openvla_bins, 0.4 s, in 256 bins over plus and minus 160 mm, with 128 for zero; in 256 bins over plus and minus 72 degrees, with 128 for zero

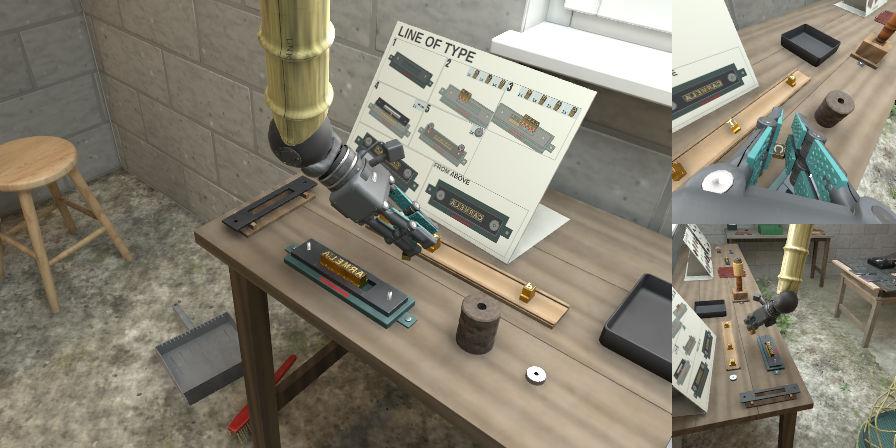R 120 17 886, 73 59 36, -21 68 -70, 15. Base. Camera 1416, 0 -79 -61

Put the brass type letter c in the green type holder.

96 138 114 120 157 151 0 128 128 128
